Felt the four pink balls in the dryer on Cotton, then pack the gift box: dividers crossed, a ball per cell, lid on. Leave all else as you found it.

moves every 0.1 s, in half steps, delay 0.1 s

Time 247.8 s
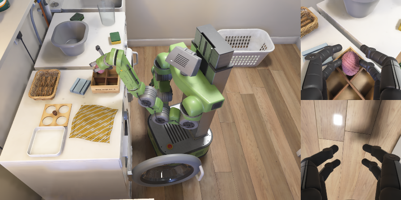C552 R516920610499600503402500480051t518467646i518533647m482533647r482467646e525868532 L428731495446567551569500572038t518527647i518474647m482473646r482526646e498757456

L501532498
L501530498r500491498
L503526499
L503524499
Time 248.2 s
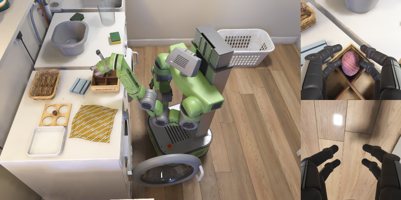C552 R516920610499600503402500480051t518467646i518533647m482533647r482467646e525869532 L427739495446567552569500572038t518527647i518474647m482473646r482526646e499765456

L503514499
Lr500491498
hold
Lm500509498
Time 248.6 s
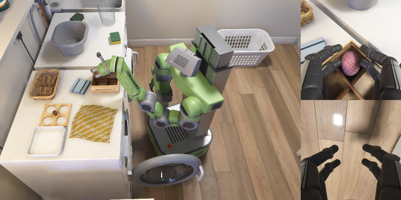C552 R516920610499600503402500480051t518467646i518533647m482533647r482467646e525869532 L428742495446567552569500572038t518527647i518474647m482473646r482526646e499767456

Lr500492498
hold
L504498498
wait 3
Lt500506500i500494500m500503499r500498499
Lt500508500i500491500m500499499r500502499
Lm500497499r500503499
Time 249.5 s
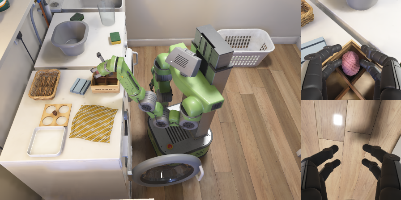C552 R516920610499600503402500480051t518467646i518533647m482533647r482467646e525869532 L428742494446567551569500572043t518530647i518471647m482473646r482528646e499766456

Li500496500m500496500r500503499
Lm500495500r500504500
L503498499m500495501r500505501
Lm500496501
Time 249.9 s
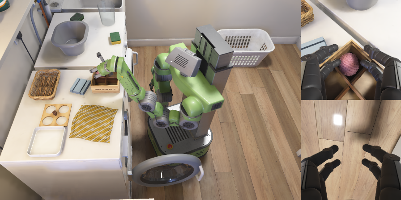C552 R516920610499600503402500480051t518467646i518533647m482533647r482467646e525869532 L428742494446567551569500572053t518535647i518466647m482468646r482532646e499766456

hold
L503498499
Lm500498500
hold
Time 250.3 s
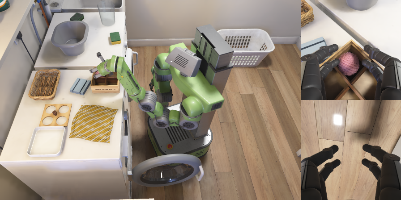C552 R516920610499600503402500480051t518467646i518533647m482533647r482467646e525869532 L428741495446567551569500572053t518535647i518466647m482466647r482534647e499766456

L503496499t500503500i500497500m500496500r500503500
L503480499t500508500i500492500m500489500r500509500
L506460497t500513500i500486500m500482500r500514500
L529442489506502506500t500513500i500486500m500483500r500514500
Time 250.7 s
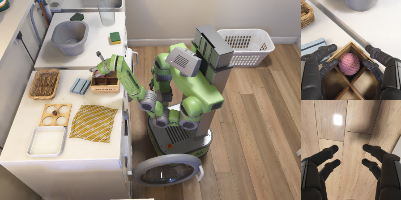C552 R516920610499600503402500480051t518467646i518533647m482533647r482467646e525869532 L428739495446567552569500572063t518540647i518461647m482460647r482539647e499765456

L558436480512506511500m500491500
L586450471517510514500m500498500
Re499482497 L602468466521512516500m500501500
Re501484498 L610478464522514517500e539556451
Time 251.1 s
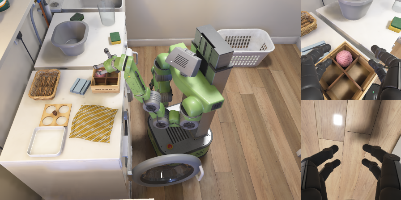C552 R516920610499600503402500480051t518467646i518533647m482533647r482467646e525869532 L441728491444557560572499569085t518550647i518450647m482448647r482551647e505761451

Re501490498 L613480463524516518500e530558448
L610482464522516517500
L610484464522516517500
L613498468522514517500
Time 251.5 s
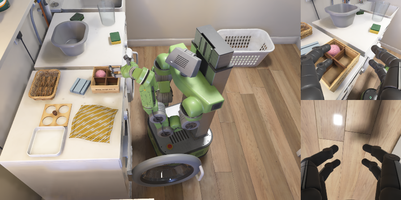C552 R516920610499600503402500480051t518467646i518533647m482533647r482467646e525866532 L466723483444536575580499560085t518551647i518449647m482448647r482551647e514776438

L607522474521512516500
L586558487514508512500
L560588500509504508500
L532608513503500502500
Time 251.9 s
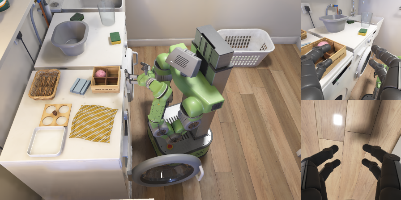C552 R516920610499600503402500480051t518467646i518533647m482533647r482467646e525866532 L484732480444521580582500557086t518551647i518449647m482448647r482551647e514796428

L510614519498496496500
L499616522496494495500
L497614521494494494500
L497614521494494494500
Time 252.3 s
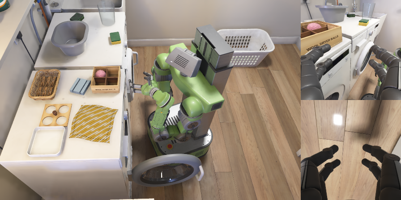C552 R516920610499600503402500480051t518467646i518533647m482533647r482467646e525866532 L485753483441522578580500560086t518551647i518449647m482448647r482551647e517813432

L496612523493492496500
L494612522495492497500
L497612521496492495500
L497614521496494495500
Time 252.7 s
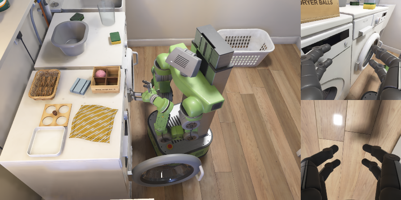C552 R516920610499600503402500480051t518467646i518533647m482533647r482467646e525866532 L483777488438525574576500565086t518551647i518449647m482448647r482551647e524835441

L497612521493494496500
L494612522494492494500
L494612522496492495500
L496614519496492495500
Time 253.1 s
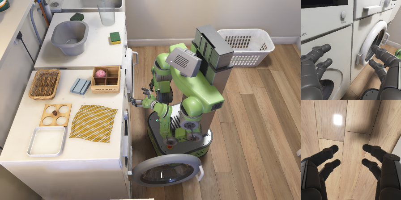C552 R516920610499600503402500480051t518467646i518533647m482533647r482467646e525866532 L482801492434529569573500569086t518551647i518449647m482448647r482551647e537855447

Re500498500 L495614513494492494500e609562491
Re500496500 L497614498492490493500e628538477
L497610477493486492500e637514470
L497600452492484491500e628494477
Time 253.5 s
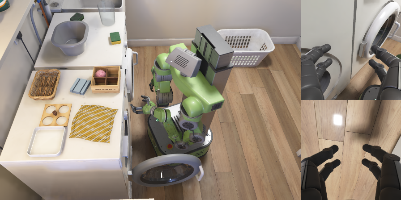C552 R516920610499600503402500480051t518467646i518533647m482533647r482467646e526866532 L481824494431535564568500573086t518551647i518449647m482448647r482551647e559868445

Re500504500 L497588432491482488500e612478490
Re500508500 L498572414490482485500e592466513
Re500508500 L497558404488480484500e562468533
L493550399490476485500
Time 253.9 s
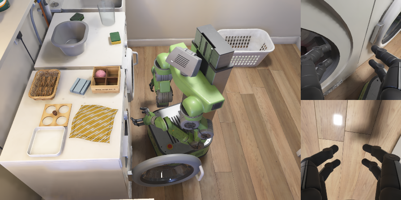C552 R516920610499600503402500480051t518467646i518533647m482533647r482467646e525866532 L481843476427546551557499582086t518551647i518449647m482448647r482551647e585863446

L486550404490472485500
L476548417492468486500
L465544432494464487500
L458540448495460488500
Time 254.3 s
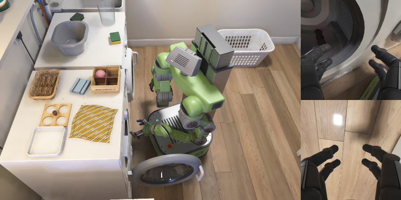C552 R516920610499600503402500480051t518467646i518533647m482533647r482467646e525867532 L477852459424555535541499591086t518551647i518449647m482448647r482551647e586862450

L454536460496460491500
L451532470498460492500
L449530476499458495500
L446530481499458495500
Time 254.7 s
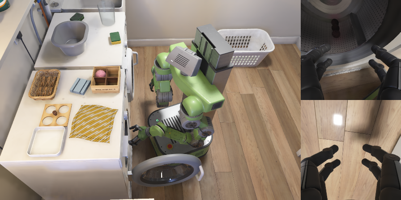C552 R516920610499600503402500480051t518467646i518533647m482533647r482467646e525867532 L468860450422561512514499599086t518551647i518449647m482448647r482551647e582864447

L443530483500460496500
L432534482500460496500
L419540481499462497500
L408546480498474499500
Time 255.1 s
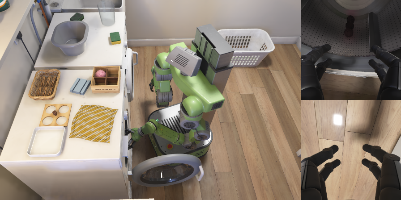C552 R516920610499600503402500480051t518467646i518533647m482533647r482467646e525867532 L455868445424564489485499599086t518551647i518449647m482448647r482551647e571866444

L402550481500486500500e416514510
Re500500500 L398552481499500502500
L397550483500510504500
L398550485500516504500
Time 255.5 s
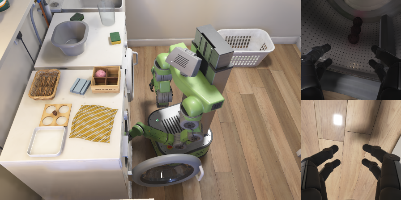C552 R516920610499600503402500480051t518467646i518533647m482533647r482467646e525867532 L435880441426565483478501598086t518551647i518449647m482448647r482551647e554869446

L398552485500518504500
L398550485499518506500
L404546487501518507500
L424536489501514505500
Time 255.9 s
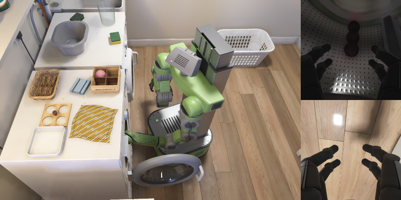C552 R516920610499600503402500480051t518467646i518533647m482533647r482467646e525867532 L414891437423563492490501600086t518551647i518449647m482448647r482551647e540868445

L447522493500510504500
L471508498
hold
L496496502
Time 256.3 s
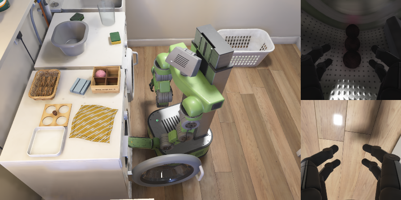C552 R516920610499600503402500480051t518467646i518533647m482533647r482467646e525867532 L405896436421561496496501600086t518551647i518449647m482448647r482551647e531866443

hold
L499500502t500497500i500503500m500503500r500497500
L495510501t500491500i500508500m500508500r500492500
L489520503t500488500i500512500m500512500r500488500
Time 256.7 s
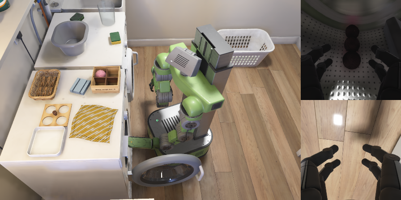C552 R516920610499600503402500480051t518467646i518533647m482533647r482467646e525867532 L404896436421561497496501600083t518549647i518450647m482450647r482550647e530866443

L482532503i500512500m500512500r500488500
L479536504502502501500t500495500i500512500m500512500r500488500
L481536505t500495500i500512500m500512500r500488500
L485526503t500491500i500510500m500511500r500490500
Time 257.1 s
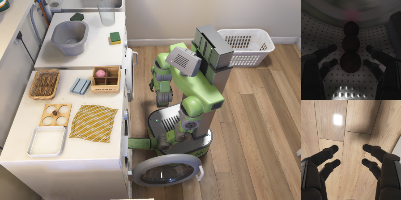C552 R516920610499600503402500480051t518467646i518533647m482533647r482467646e525867532 L400903437421561498497500600058t518538647i518464647m482464647r482536647e527866443

L490514501500500500500t500489500i500505500m500505500r500495500
Lt500495500i500504500m500500499r500500499
L502506501i500502500m500503500r500498500
Lt500497498i500508498m500509498r500491498
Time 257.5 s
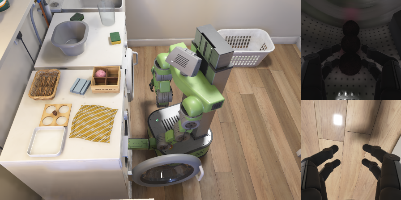C552 R516920610499600503402500480051t518467646i518533647m482533647r482467646e525867532 L398905437421561497497500600041t518529647i518472647m482467647r482531646e525865443

Lt500491498i500514496m500517497r500484497
Lt500486496i500520493m500524493r500477493
Lt500490497i500515495m500523494r500478494
Lt500506502i500488503m500505500r500498500
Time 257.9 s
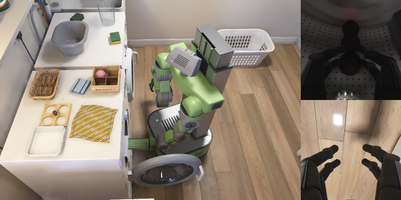C552 R516920610499600503402500480051t518467646i518533647m482533647r482467646e525867532 L398906437421561497497500600014t518518644i518488642m482469646r482529646e525865443

Li500483506m500505501r500498501
Li500484505m500506500
Lm500508500
Lm500508499r500496500
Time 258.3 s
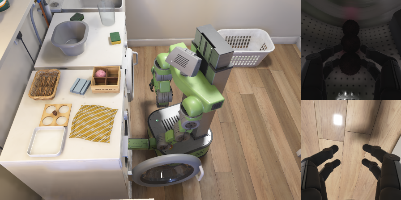C552 R516920610499600503402500480051t518467646i518533647m482533647r482467646e525867532 L399906437421561497497500600037t518526646i518474647m482469647r482530647e525865443

Lm500508499
L502486501m500509499r500495499
L502466501r500494499
L515436506m500509498
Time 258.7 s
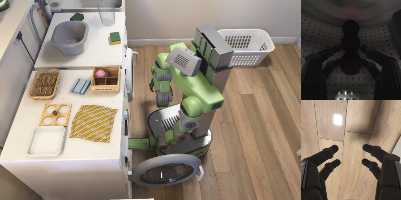C552 R516920610499600503402500480051t518467646i518533647m482533647r482467646e525867532 L399903437421561498497500600037t518527647i518473647m482471648r482531648e525865443

L535416511499498502500r500492498
L564418513500496504500
L584432514500496504500m500509498r500491498
L598444517501496503500m500509497r500490498e586520507
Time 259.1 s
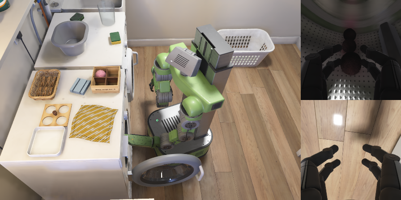C552 R516920610499600503402500480051t518467646i518533647m482533647r482467646e525867532 L408889439420560496495500600037t518527647i518473647m482472647r482530647e531866444

L600444518501494503500e584518506
L601444516500494504500r500489497
L601442516500496504500
L601444516m500509498r500488497
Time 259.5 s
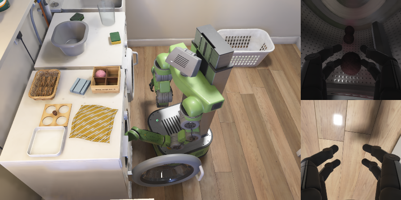C552 R516920610499600503402500480051t518467646i518533647m482533647r482467646e525867532 L429878443419558493492500600037t518527647i518473647m482472647r482530647e549869445

L599444520501500503500
L597442523500508504500
L594438528500518504500r500488497
L584440530501530503500m500510498
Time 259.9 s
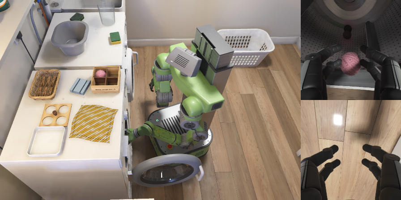C552 R516920610499600503402500480051t518467646i518533647m482533647r482467646e525867532 L449866447417555496495500600037t518527647i518473647m482472647r482528647e566868445

L573444533501536503500
L564446534501540503500e535488511
L558448535501540503500r500488498e523490513
L554448538502540504500m500511498e513490514
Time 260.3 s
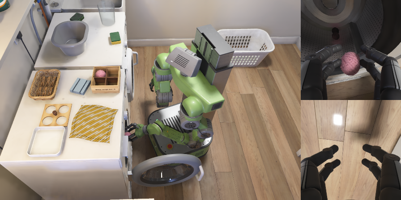C552 R516920610499600503402500480051t518467646i518533647m482533647r482467646e525867532 L464854455417554517520500598037t518527647i518473647m482472647r482527646e578865445

L550444545503540506500m500511497
L545438554506540510500
L540434562508538514500m500512497
L533428567509536517500r500489497
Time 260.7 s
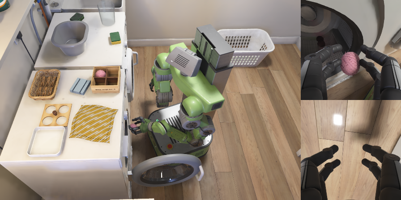C552 R516920610499600503402500480051t518467646i518533647m482533647r482467646e525867532 L475840467423547543548499587037t518527647i518473647m482472647r482527647e580862448

L527420570511534518500
L520410562511530513500
L513400549508524509500
Re500502500 L508390530505518507500r500490497e414466493
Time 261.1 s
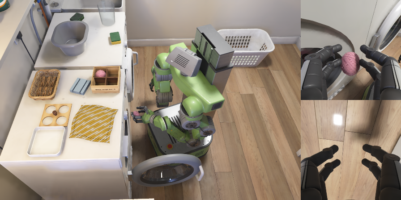C552 R516920610499600503402500480051t518467646i518533647m482533647r482467646e525867532 L479825479429537559564500577037t518527647i518473647m482473647r482526647e575861446

L504386516504514505500
L502384508502512501500
L499386506500510500500
L500386504502510501500e395430486
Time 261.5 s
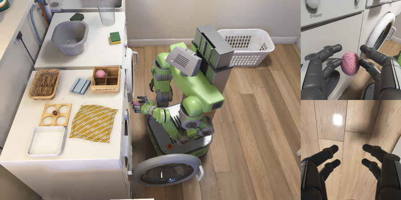C552 R516920610499600503402500480051t518467646i518533647m482533647r482467646e525867532 L480801483434535567571500570037t518527647i518473647m482473647r482526646e558850445

Re500502500 L501390503501508503500e377436485
Re500504500 L501390503501508503500r500491497e369428483
L501390505500508500500
Re500502500 L501388505500508500500e393402482
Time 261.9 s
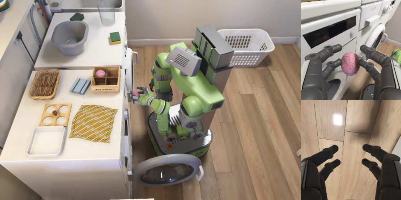C552 R516920610499600503402500480051t518467646i518533647m482533647r482467646e525867532 L480776484439535571576500565037t518527647i518473647m482473647r482526646e529830441

L501384505502508501500m500511497r500492498
L500382504502510501500
L501384505502510501500
L498384503501508503500
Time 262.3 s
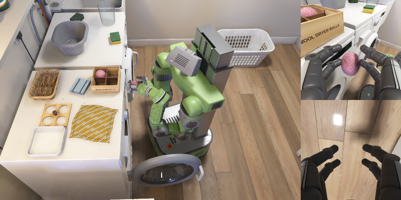C552 R516920610499600503402500480051t518467646i518533647m482533647r482467646e525868532 L480755485444536575580500560037t518527647i518473647m482474646r482526646e517813439

L489384503499506502500
L469392501496504500500m500510498
L443406495490502497500r500492499
L418430490485498494500
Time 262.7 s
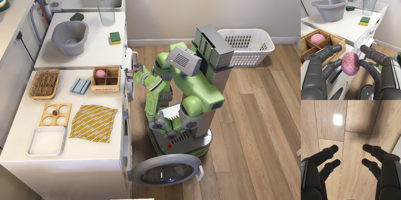C552 R516920610499600503402500480051t518467646i518533647m482533647r482467646e525868532 L475733486448539576583501556037t518527647i518473647m482474646r482527646e511788438

L400460486481492494500
L392484484480488495500
L388498482478488494500m500508498
L386506481476488493500r500491498
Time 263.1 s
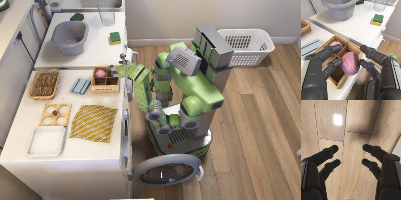C552 R516920610499600503402500480051t518467646i518533647m482533647r482467646e525868532 L454726483448553567580504559037t518527647i518473647m482475646r482528647e507768441

L388508482476486493500
L402508486481488494500
Re500502500 L428506489486490497500m500507499e489460512
L456504493491494500500
